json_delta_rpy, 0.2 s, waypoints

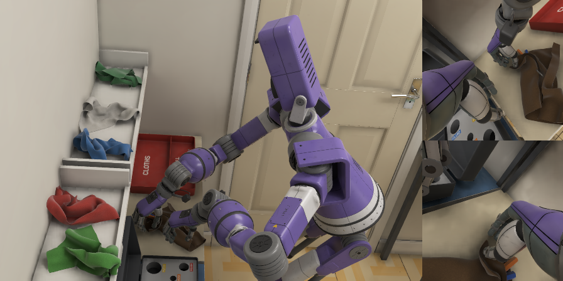R 550 58 29, 0 0 -100, 91 41 0, 23, tips 15 28 124, 21 66 125, 4 65 125, -13 66 121. L 441 159 98, 0 0 -100, -97 25 0, 30, tips 15 -24 124, 21 -69 126, 4 -69 125, -12 -69 122. Base. Camera 472 1266 1305, -7 -80 -59, -100 1 9

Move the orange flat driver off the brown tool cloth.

{"right": {"position": {"x": 0.0, "y": 0.0, "z": 2.0}, "grip": 0.23, "thumb": {"thumb_x": -0.2, "thumb_y": 0.3, "thumb_z": 0.1}, "index": {"index_x": 0.0, "index_y": -0.5, "index_z": 0.1}, "middle": {"middle_x": 0.0, "middle_y": 0.1, "middle_z": 0.0}, "ring": {"ring_x": -0.1, "ring_y": 0.2, "ring_z": 0.0}}, "left": {"position": {"x": -0.2, "y": -0.1, "z": -0.1}, "rotation": {"roll": 0.0, "pitch": 0.1, "yaw": -0.1}, "thumb": {"thumb_x": 0.0, "thumb_y": -0.1, "thumb_z": 0.1}, "index": {"index_x": -0.2, "index_y": -0.1, "index_z": -0.3}, "middle": {"middle_x": 0.0, "middle_y": -0.1, "middle_z": 0.0}, "ring": {"ring_x": 0.0, "ring_y": -0.1, "ring_z": 0.0}}, "base": {"forward": 0.0, "left": 0.1, "turn_left": 0.0}}
